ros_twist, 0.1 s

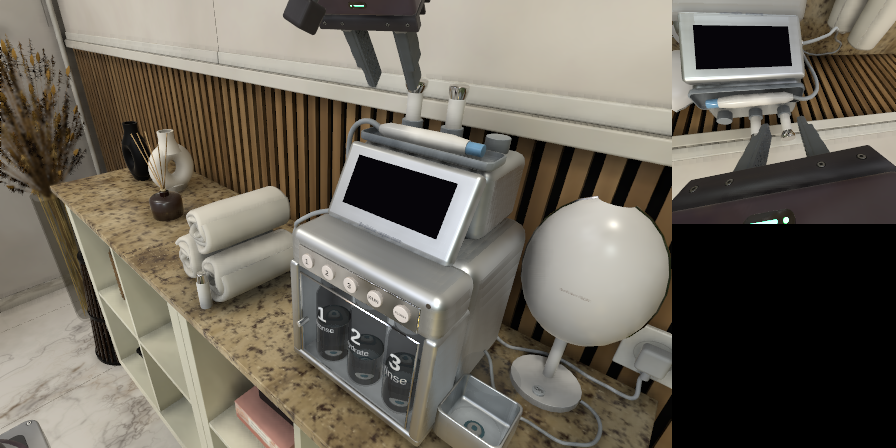R 633 -41 439, 69 17 -70, -25 97 0, 42. Camera 202 -343 504, 65 59 -47, 68 -73 2

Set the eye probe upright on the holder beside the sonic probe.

twist: {linear: {x: -0.095, y: 0.199, z: -0.075}, angular: {x: -0.05, y: 0.05, z: 0.61}}
gripper: {position: 0.042}
